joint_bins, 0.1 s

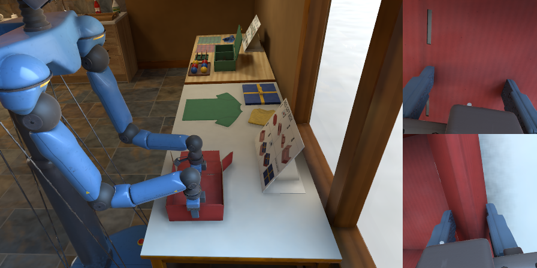R joints -12 7 94 11 -98 13, 468 -86 50, 0 20 -98, 2 -98 -20, 44. L joints -14 6 89 0 -95 15, 462 121 15, 1 0 -100, 1 -100 0, 93. Torso joints 718. Base. Camera 593 -882 974, -8 82 -56, 100 5 -6

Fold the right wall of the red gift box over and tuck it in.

127 128 128 125 128 129 105 128 128 128 128 128 128 255 128 128 128 128
